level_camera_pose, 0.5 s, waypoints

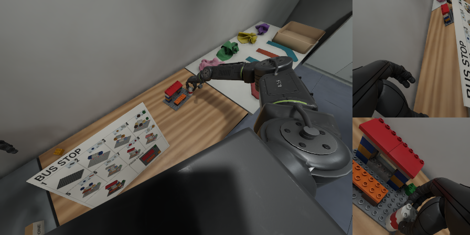R 101 595 579, 0 100 2, -77 -1 64, 24, tips 13 21 104, 19 57 105, 5 58 104, -8 36 47, -18 36 43. L -487 343 56, 0 100 0, -13 0 -99, 55, tips 13 -5 104, 20 -73 106, 5 -73 106, -8 -34 55, -17 -33 50. Base. Camera 659, 0 86 51, 100 0 0
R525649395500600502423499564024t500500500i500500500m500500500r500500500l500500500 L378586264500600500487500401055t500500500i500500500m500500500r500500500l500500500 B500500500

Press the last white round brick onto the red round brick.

R525650395500600501423499563009t501517495i499492498m499492497r500499500 L377588265500600500487500401049t500495500i500504500m500505500l499500499
